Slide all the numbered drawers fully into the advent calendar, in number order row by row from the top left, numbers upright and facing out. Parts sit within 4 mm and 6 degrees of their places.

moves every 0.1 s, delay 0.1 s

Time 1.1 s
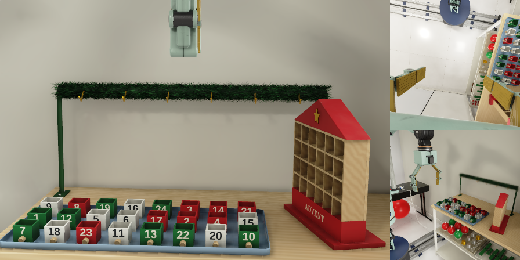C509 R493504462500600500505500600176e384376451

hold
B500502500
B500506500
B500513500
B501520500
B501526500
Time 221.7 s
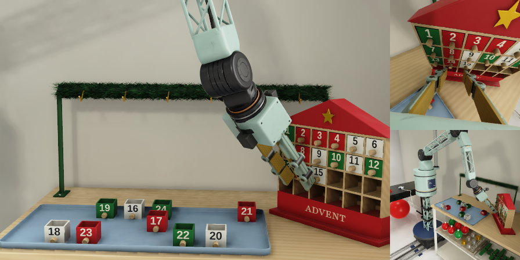C509 R559580603553574541561500421054e468409576

R487498491
R477497486501499499500
R467498485501498500500
R457499487500494500500
R449499492500490501500
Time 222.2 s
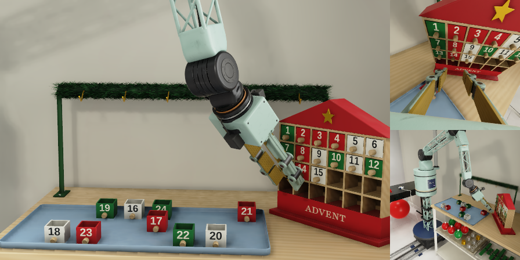C509 R547579598553574542562499422054e465404569

R446501496501486501500
R444503500501483502500
R443505502501481502500
R443504503501481502500
R444504503501481502500
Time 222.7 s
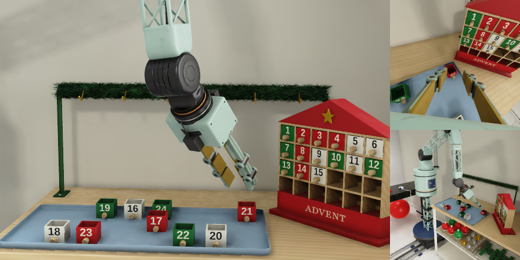C509 R517580597541574553581498441054e460401558

R444504504501480502500
R444504503501480502500
R444504503501481503500
R443505503500481503500
R444506504500481503500
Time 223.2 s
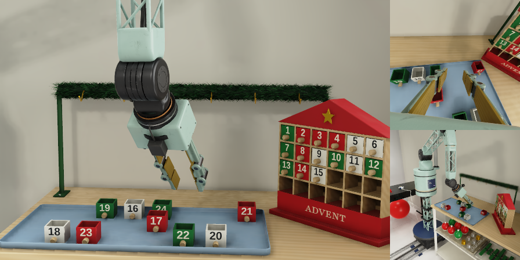C509 R487581599522574563595498469054e458401549

R448507505500484502500
R452509505500487502500
R461511505501491502500
R472513506501495503500
R483512506
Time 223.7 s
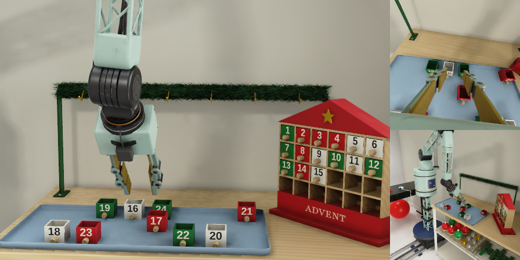C509 R463586602508574567599498490054e458406545

R492510505
R497506502
hold
R500500500499499500500
hold
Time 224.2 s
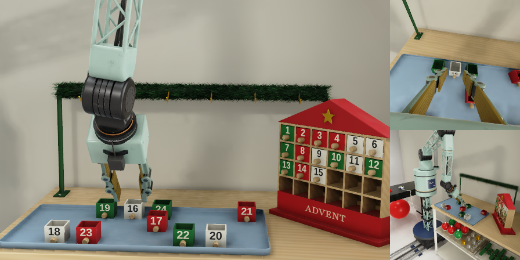C509 R460589604506574567600500492054e460408545

hold
R500505502
R500512504
R501518507
R501520508
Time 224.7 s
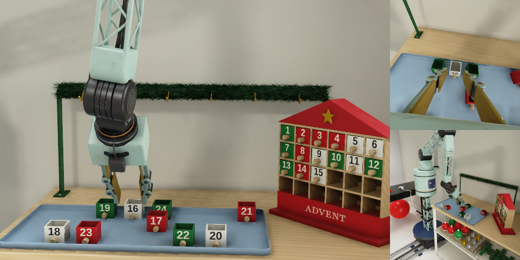C509 R460593605505574567600500492054e462413547

R500518507
R500514505
R500509503
R501505502
hold
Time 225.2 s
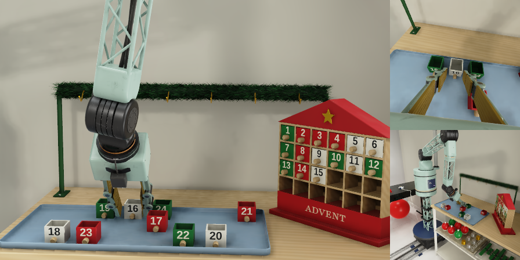C509 R460600608505574567600500492054e466420548

hold
hold
R500501500500500500460
R500501500500500500460
R500500500500500500460
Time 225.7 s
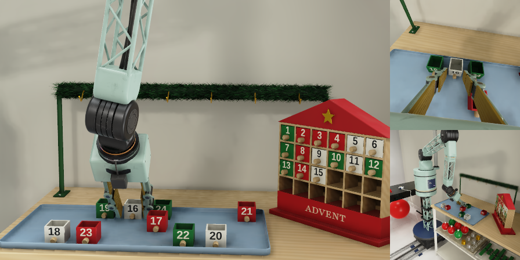C509 R460601608505574567600500492050e466420548

R500499500500500500460
R500500500500500500490
R500500500500500500490
R500500500500500500490
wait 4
R499493499
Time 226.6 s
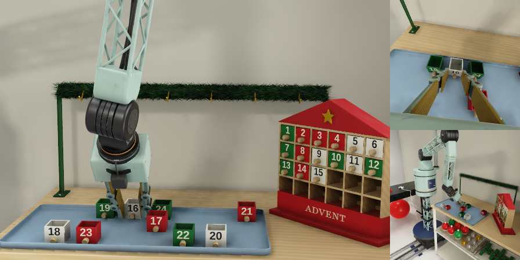C509 R460601608505575566600500492042e466420549

R499484497
R500473494
R502467492
R510466490501501501500
R522468488501502500500
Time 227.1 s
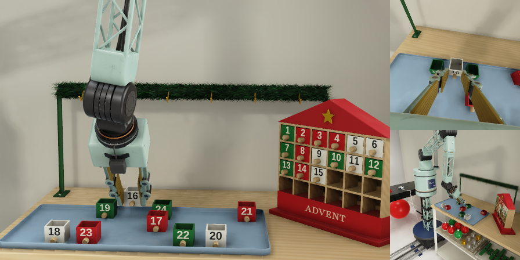C509 R461588605506575566600499491042e459405548

R536477485502505500500
R546485483503509500500
R553492483503513499500
R555495484502515497500
R555497485502516496500
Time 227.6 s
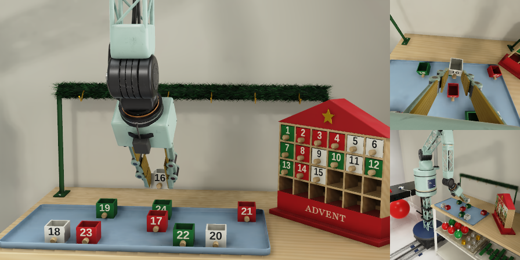C509 R483579597514573567597502477042e456400546

R555498484502517496500
R555498484502518497500
R554498485502518497500
R554498485502517497500
R554498484502517497500
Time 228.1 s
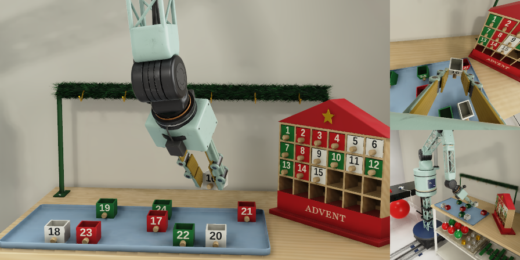C509 R512577588535570562587501451042e457403545

R555498484501517496500
R555498485501517496500
R555499487501517497500
R554499488501516497500
R552500492500513497500
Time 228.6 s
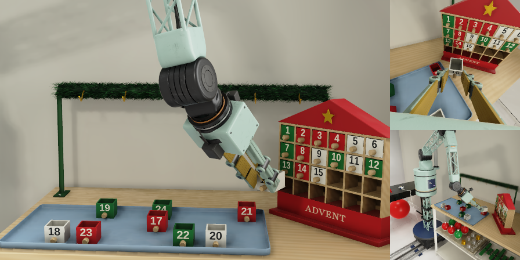C509 R541576579552567553570502429042e461409549

R548500497500510498500
R539501504
R530503508499504498500
R520503509
R512502508
